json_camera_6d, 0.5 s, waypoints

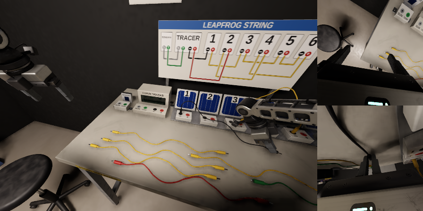R 473 178 458, 56 82 8, 60 -48 64, 11. L -390 -30 407, 0 62 79, 100 0 0, 110. Base. Head 0 37. Camera 439, 0 -80 -60
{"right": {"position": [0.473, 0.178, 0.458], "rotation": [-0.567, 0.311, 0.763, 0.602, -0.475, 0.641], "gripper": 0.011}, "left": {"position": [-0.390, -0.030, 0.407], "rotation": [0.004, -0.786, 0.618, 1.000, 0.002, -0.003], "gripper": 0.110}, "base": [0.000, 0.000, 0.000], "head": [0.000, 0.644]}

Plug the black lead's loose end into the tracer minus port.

{"right": {"position": [0.369, 0.100, 0.438], "rotation": [-0.563, -0.077, 0.823, 0.734, -0.505, 0.455], "gripper": 0.000}, "left": {"position": [-0.390, -0.030, 0.406], "rotation": [0.003, -0.786, 0.618, 1.000, 0.002, -0.003], "gripper": 0.110}, "base": [0.000, 0.000, 0.000], "head": [0.000, 0.644]}
